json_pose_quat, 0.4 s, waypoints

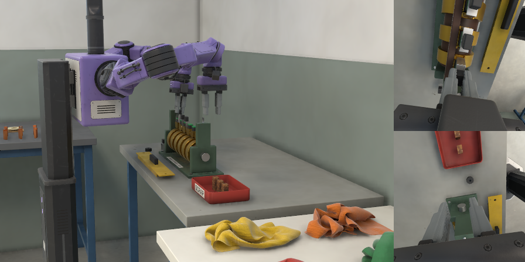R 388 -303 1082, 0 0 -100, -100 7 0, 34. L 433 153 1022, -12 -6 -99, -99 7 12, 12. Base. Camera -384 -2103 1356, 36 92 -17, 93 -37 0
{"right": {"position": [0.388, -0.303, 1.082], "rotation": [0.000, 0.683, -0.731, 0.001], "gripper": 0.034}, "left": {"position": [0.433, 0.153, 1.022], "rotation": [0.066, 0.682, -0.728, -0.021], "gripper": 0.012}, "base": [0.000, 0.000, 0.000]}

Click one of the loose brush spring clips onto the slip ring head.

{"right": {"position": [0.388, -0.303, 1.081], "gripper": 0.035}, "left": {"position": [0.433, 0.149, 1.019], "rotation": [0.043, 0.683, -0.728, -0.045], "gripper": 0.000}}
